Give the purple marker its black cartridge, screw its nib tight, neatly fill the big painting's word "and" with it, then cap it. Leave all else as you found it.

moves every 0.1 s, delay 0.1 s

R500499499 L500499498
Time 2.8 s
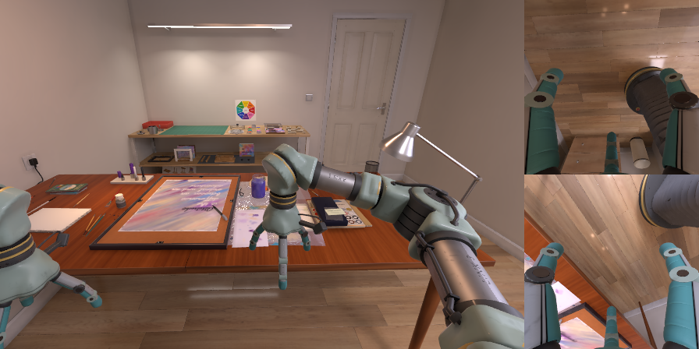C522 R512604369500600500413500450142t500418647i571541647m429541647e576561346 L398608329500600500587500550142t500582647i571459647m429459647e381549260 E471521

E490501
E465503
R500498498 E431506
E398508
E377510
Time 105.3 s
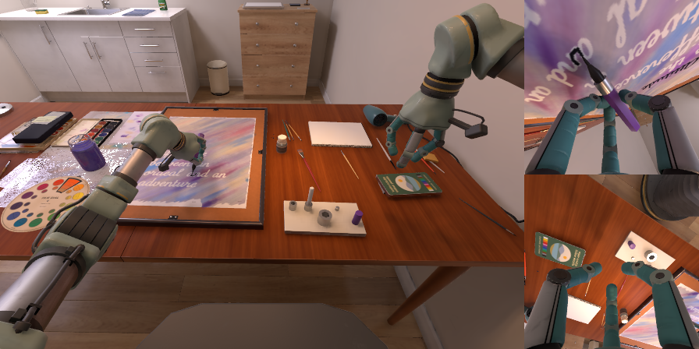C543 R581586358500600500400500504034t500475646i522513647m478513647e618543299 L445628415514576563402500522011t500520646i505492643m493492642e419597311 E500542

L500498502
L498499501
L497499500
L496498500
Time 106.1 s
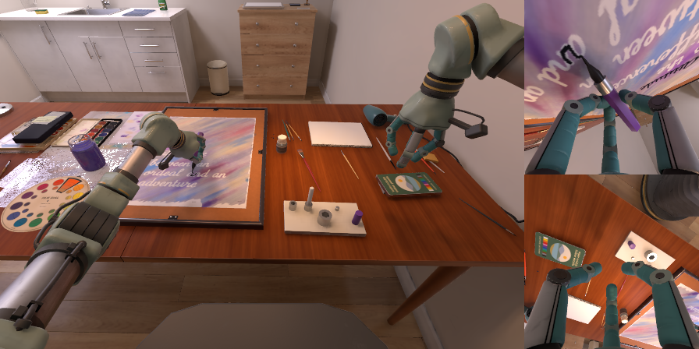C543 R581586358500600500400500504034t500475646i522513647m478513647e618543299 L444628417514577563402500522011t500520646i505492643m493492642e419596312 E500542

L496499497
L496499496
L496499495
L496498495
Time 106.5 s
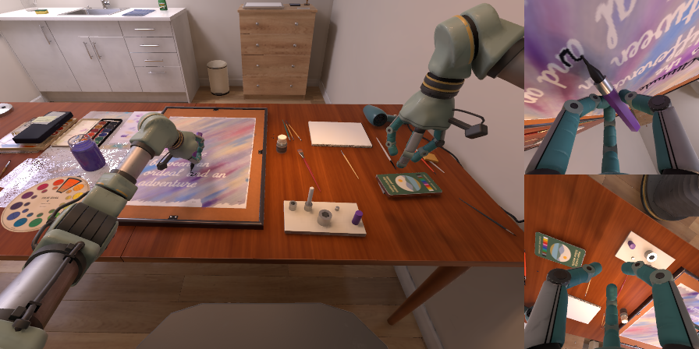C543 R581586358500600500400500504034t500475646i522513647m478513647e618543299 L443628416514576563402500522011t500520646i505492643m493492642e418596311 E500542

L496498494
L496499494
L497499493
L497499493
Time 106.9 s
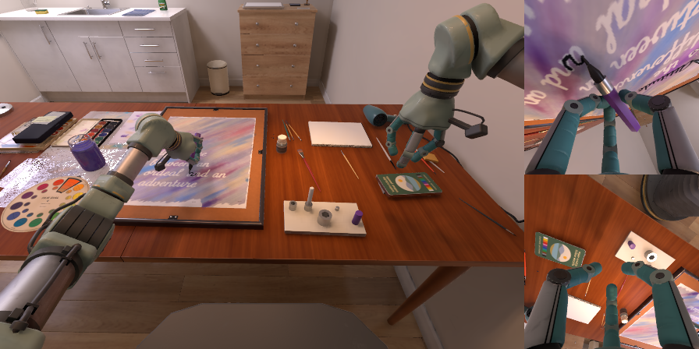C543 R581586358500600500400500504034t500475646i522513647m478513647e618543299 L441628415514577563402500522011t500520646i505492643m493492642e417597310 E500542

L498498493
L498498493
L500498493
hold
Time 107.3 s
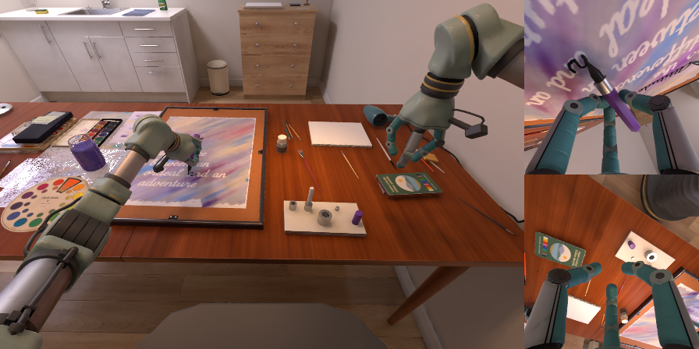C543 R581586358500600500400500504034t500475646i522513647m478513647e618543299 L441628413514576563402500522011t500520646i505492643m493492642e415598309 E500542

L502499496
L503499498
L504499499
L505498501
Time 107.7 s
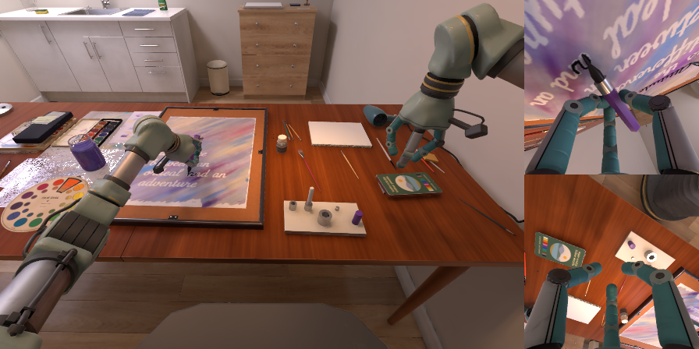C543 R581586358500600500400500504034t500475646i522513647m478513647e618543299 L442628412514577563402500522011t500520646i505492643m493492642e415599308 E500542

L505498502
L505498503
L504498504
L503498504
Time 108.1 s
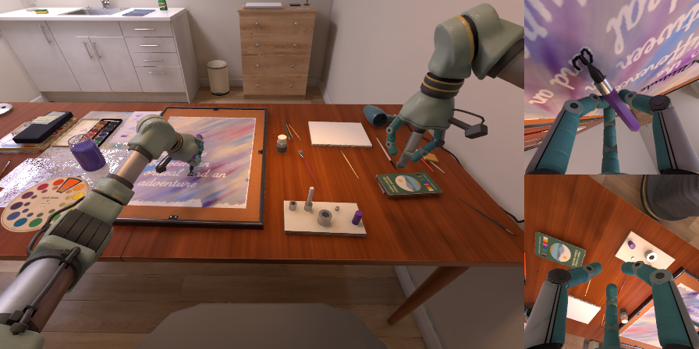C543 R581586358500600500400500504034t500475646i522513647m478513647e618543299 L443628413514577563402500522011t500520646i505492643m493492642e416598309 E500542

L502498505
L502498504
L501498504
L499498503
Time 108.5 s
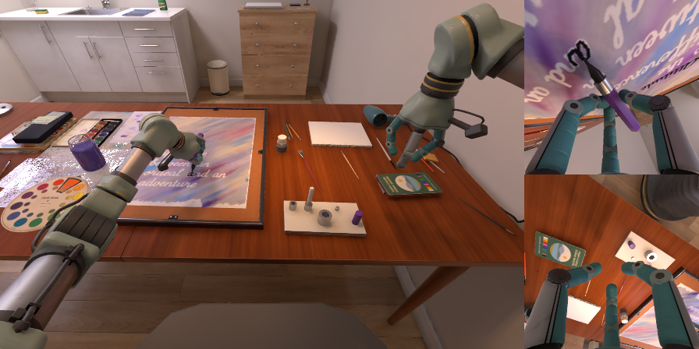C543 R581586358500600500400500504034t500475646i522513647m478513647e618543299 L444628415514577563402500522011t500520646i505492643m493492642e418597311 E500542

L498498502
L496499501
L496499500
L495499499
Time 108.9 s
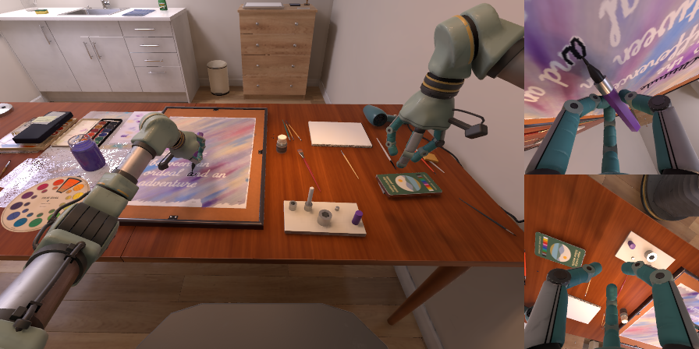C543 R581586358500600500400500504034t500475646i522513647m478513647e618543299 L443628416514577563402500522011t500520646i505492643m493492642e419596311 E500542

L494498497
L494498496
L495498495
L495499494
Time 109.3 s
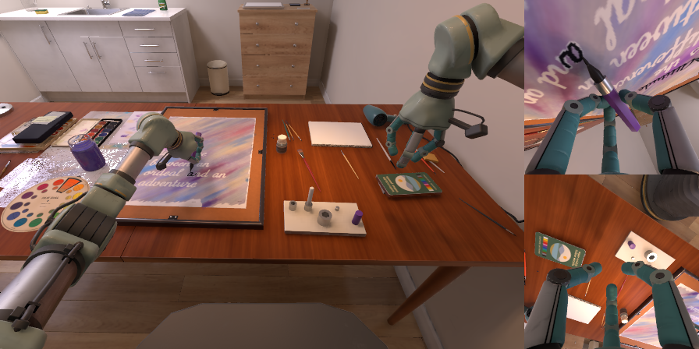C543 R581586358500600500400500504034t500475646i522513647m478513647e618543299 L442628416514576563402500522011t500520646i505492643m493492642e417596311 E500542

L495499493
L495499492
L496498492
L498498492
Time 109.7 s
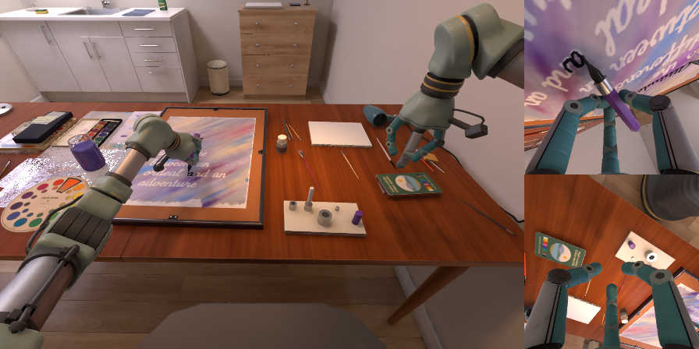C543 R581586358500600500400500504034t500475646i522513647m478513647e618543299 L441628414514577563402500522011t500520646i505492643m493492642e416597310 E500542

L499498492
L501499493
L502499494
L504499496
